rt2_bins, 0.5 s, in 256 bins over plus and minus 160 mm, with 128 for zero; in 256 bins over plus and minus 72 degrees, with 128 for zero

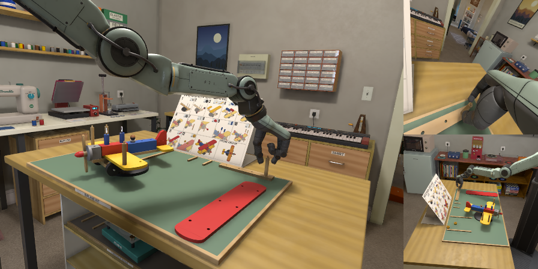R 147 -792 80, 13 -4 -99, -30 -95 0, 13, tips 20 34 148, 20 79 150, 8 52 89, -14 48 79. Base. Camera -495 -254 332, 89 -40 -22, -40 -91 5

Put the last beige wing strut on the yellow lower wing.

0 128 128 124 128 128 128 238 128 131 128 129 124 128 128 128 128 128 128 128 128 128 128
